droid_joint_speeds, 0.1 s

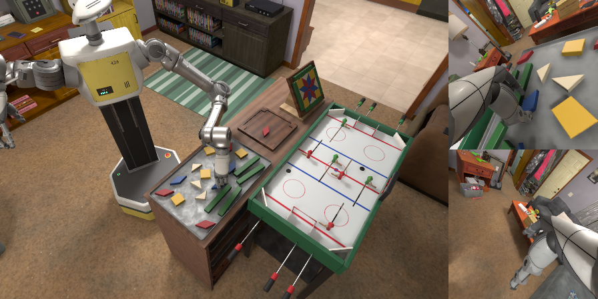R joints 90 115 -54 134 -85 90 -113, 376 -368 437, -1 0 -100, 91 -42 0, 104, tips 9 -10 133, 25 112 135, 7 113 135, -11 113 131. L joints 27 47 -33 103 45 -61 15, 663 283 44, 1 -1 -100, -89 45 -2, 26, tips 14 -21 134, 16 -80 135, 7 -47 80, -11 -44 71. Torso joints 746. Base. Camera 1293 -21 1129, -56 30 -77, 46 89 0

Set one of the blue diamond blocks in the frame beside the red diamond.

[0.00, 0.00, 0.00, 0.00, 0.00, 0.00, 0.00, 0.00, 0.000, 0.000, 0.000, 0.000, 0.000, 0.000, 0.000, 0.000, 0.000, 0.000, 0.000, 0.000, -0.04, -0.05, -0.03, -0.09, -0.05, 0.08, -0.04, 0.74, 0.000, 0.000, 0.000, 0.000, 0.000, 0.000, 0.000, 0.000, 0.000, 0.000, 0.000, 0.000, 0.000, 0.000, 0.000, 0.00]
